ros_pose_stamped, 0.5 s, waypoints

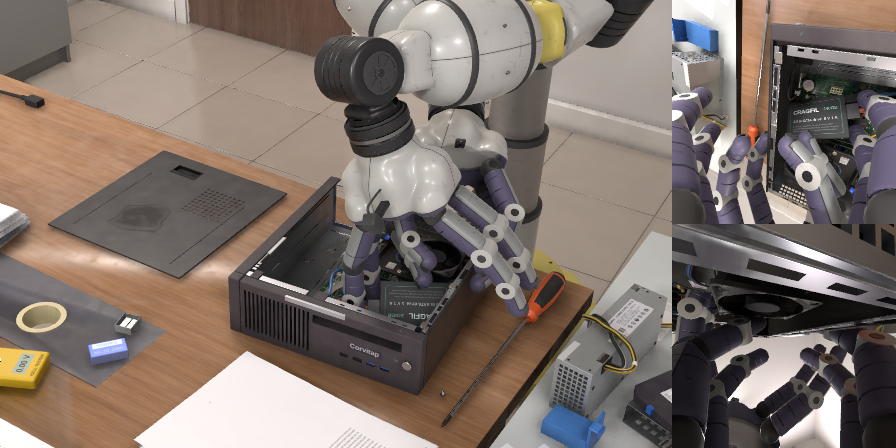R 899 366 106, 72 48 -50, -57 82 -4, 50, tips 30 -37 235, 29 39 235, -29 38 235, -29 -38 234. L 939 373 85, -13 35 -93, 24 -90 -37, 202, tips 30 117 234, 29 -115 234, -29 -115 235, -29 116 235. Camera 1924 924 930, -67 -50 -55, -61 79 2
right_pose: {position: {x: 0.8991, y: 0.3656, z: 0.1057}, orientation: {x: -0.266, y: 0.824, z: 0.134, w: 0.483}}
right_gripper: {position: 0.0502}
right_thumb: {thumb_x: 0.0296, thumb_y: -0.0368, thumb_z: 0.2346}
right_index: {index_x: 0.0295, index_y: 0.0390, index_z: 0.2349}
right_middle: {middle_x: -0.0295, middle_y: 0.0377, middle_z: 0.2346}
right_ring: {ring_x: -0.0295, ring_y: -0.0375, ring_z: 0.2341}
left_pose: {position: {x: 0.9385, y: 0.3726, z: 0.0845}, orientation: {x: -0.973, y: -0.130, z: 0.044, w: 0.185}}
left_gripper: {position: 0.2017}
left_thumb: {thumb_x: 0.0295, thumb_y: 0.1171, thumb_z: 0.2345}
left_index: {index_x: 0.0295, index_y: -0.1151, index_z: 0.2345}
left_middle: {middle_x: -0.0295, middle_y: -0.1150, middle_z: 0.2348}
left_ring: {ring_x: -0.0295, ring_y: 0.1157, ring_z: 0.2347}

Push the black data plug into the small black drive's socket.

right_pose: {position: {x: 0.9062, y: 0.3582, z: 0.1027}, orientation: {x: -0.265, y: 0.824, z: 0.126, w: 0.485}}
right_gripper: {position: 0.0354}
right_thumb: {thumb_x: 0.0306, thumb_y: -0.0407, thumb_z: 0.2355}
right_index: {index_x: 0.0295, index_y: 0.0150, index_z: 0.2279}
right_middle: {middle_x: -0.0295, middle_y: 0.0379, middle_z: 0.2347}
right_ring: {ring_x: -0.0295, ring_y: -0.0374, ring_z: 0.2342}
left_pose: {position: {x: 0.9335, y: 0.3800, z: 0.0791}, orientation: {x: -0.967, y: -0.129, z: 0.055, w: 0.214}}
left_gripper: {position: 0.1893}
left_thumb: {thumb_x: 0.0276, thumb_y: 0.0926, thumb_z: 0.2412}
left_middle: {middle_x: -0.0295, middle_y: -0.1153, middle_z: 0.2342}
left_ring: {ring_x: -0.0295, ring_y: 0.1150, ring_z: 0.2353}
